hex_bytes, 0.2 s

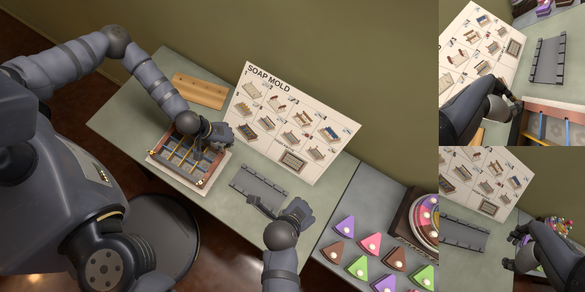R 205 855 131, -1 100 0, 75 1 66, 36, tips 15 21 125, 24 72 126, 6 72 126, -10 40 66, -21 39 59. L 16 963 389, 0 100 1, -99 0 -13, 0, tips 26 -38 123, 16 -58 124, 7 -44 65, -10 -40 58, -21 -40 53. Base. Camera 1054, 1 93 38, 100 -1 0

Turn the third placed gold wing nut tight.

800800800800800800A0680080080080080080080080080080080080080080080080280C80F805800B15FFF800800800800800800800800800800800800800800800800800800
